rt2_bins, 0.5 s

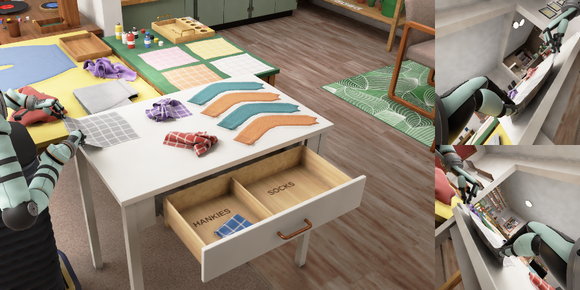R 347 -62 897, 50 45 -74, 55 50 67, 0, tips 13 35 106, 14 45 106, 5 38 53. L 346 168 897, 57 -36 -74, -63 39 -67, 0, tips 12 -31 106, 15 -41 105, 6 -38 53. Base. Camera -32 -1542 1853, 46 70 -55, 84 -54 2

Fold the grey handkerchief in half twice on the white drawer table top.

0 141 128 141 114 146 111 255 128 128 128 128 128 128 128 128 128 141 128 141 139 149 142 254 128 128 128 128 128 128 128 128 128 128 128 128
